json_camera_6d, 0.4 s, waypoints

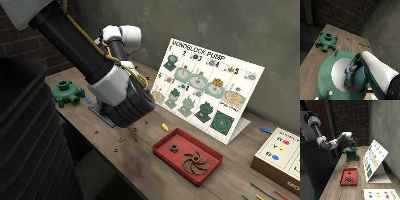R -153 -95 901, -15 85 50, -40 -51 76, 12, tips 18 28 107, 18 64 108, 7 45 62, -10 43 56, -22 42 51. Base. Camera 592, -1 -82 -57
{"arm": {"position": [-0.153, -0.095, 0.901], "rotation": [-0.902, 0.090, -0.421, -0.405, -0.513, 0.757], "gripper": 0.012, "thumb": [0.018, 0.028, 0.107], "index": [0.018, 0.064, 0.108], "middle": [0.007, 0.045, 0.062], "ring": [-0.010, 0.043, 0.056], "little": [-0.022, 0.042, 0.051]}, "base": [0.000, 0.000, 0.000]}

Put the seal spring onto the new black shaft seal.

{"arm": {"position": [-0.153, -0.095, 0.902], "rotation": [-0.897, 0.096, -0.431, -0.416, -0.511, 0.753], "gripper": 0.010, "thumb": [0.018, 0.028, 0.106], "index": [0.018, 0.064, 0.108], "middle": [0.007, 0.045, 0.062], "ring": [-0.010, 0.044, 0.056], "little": [-0.022, 0.042, 0.051]}, "base": [0.000, 0.000, 0.000]}
